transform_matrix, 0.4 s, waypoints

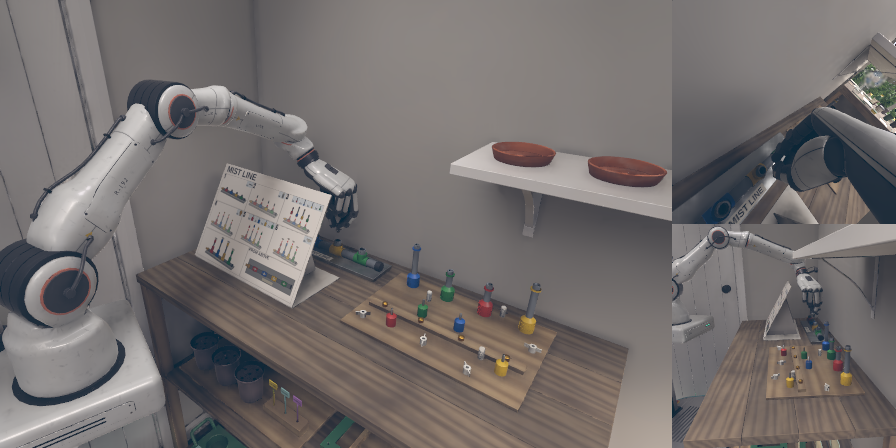R 767 198 130, 0 -1 -100, 64 -77 0, 1, tips 20 55 177, 35 77 179, 9 77 178, -14 60 82, -31 59 74. Base. Camera 110 -727 639, 52 74 -41, 82 -57 2
matrix: 0.769 0.639 -0.001 0.767 0.639 -0.769 -0.007 0.198 -0.005 0.005 -1.000 0.130; gripper: 0.001; thumb: 0.020 0.055 0.177; index: 0.035 0.077 0.179; middle: 0.009 0.077 0.178; ring: -0.014 0.060 0.082; little: -0.031 0.059 0.074
base: 0.000 0.000 0.000

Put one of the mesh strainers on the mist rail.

matrix: 0.768 0.641 0.001 0.768 0.641 -0.768 -0.002 0.198 -0.001 0.002 -1.000 0.126; gripper: 0.000; thumb: 0.022 0.062 0.175; index: 0.033 0.071 0.178; middle: 0.009 0.075 0.177; ring: -0.014 0.060 0.081; little: -0.030 0.059 0.074
